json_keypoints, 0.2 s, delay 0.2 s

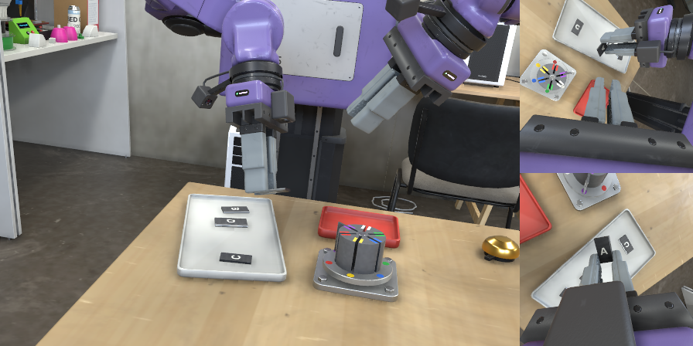R 593 -28 78, 44 17 -88, 87 -32 37, 19. L 607 86 184, -21 -57 -80, -85 -30 44, 10. Camera 1304 23 331, -95 -7 -32, -10 99 9
{"right": {"points": [540.2, -48.5, 184.0, 576.1, -21.8, 70.9, 610.1, -34.5, 85.5]}, "left": {"points": [632.9, 154.3, 279.9, 594.7, 82.0, 190.8, 620.1, 90.9, 177.7]}}

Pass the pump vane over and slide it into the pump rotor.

{"right": {"points": [495.9, -25.9, 173.7, 575.9, 21.4, 95.9, 596.6, -1.3, 110.9]}, "left": {"points": [631.2, 140.7, 257.6, 593.1, 66.8, 169.8, 617.8, 76.6, 155.9]}}
